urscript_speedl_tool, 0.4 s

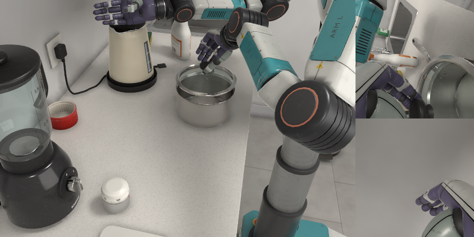R -183 352 935, -57 -17 -81, -82 18 54, 93, tips 15 -10 122, 21 103 119, 4 105 123, -13 105 119, -28 102 98. L 90 486 857, -53 85 8, -16 0 -99, 32, tips 16 -23 122, 21 -70 123, 4 -71 124, -12 -64 120, -28 -65 108. Camera 1564, 1 62 78, 100 -1 0

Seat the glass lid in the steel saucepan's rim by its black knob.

speedl(in_tool([0.000, 0.000, 0.000, 0.00, 0.00, 0.00]), a=5) # right
rq_move(0) # right
set_thumb([0.000, 0.000, 0.000]) # right
set_index([0.000, 0.000, 0.000]) # right
set_middle([0.000, 0.000, 0.000]) # right
set_ring([0.000, 0.000, 0.000]) # right
set_little([0.000, 0.000, 0.000]) # right
speedl(in_tool([0.001, -0.002, 0.001, 0.00, 0.00, 0.00]), a=5) # left
rq_move(206) # left
set_thumb([0.000, 0.000, 0.000]) # left
set_index([0.000, 0.000, 0.000]) # left
set_middle([0.000, 0.000, 0.000]) # left
set_ring([0.000, 0.000, 0.000]) # left
set_little([0.000, 0.000, 0.000]) # left
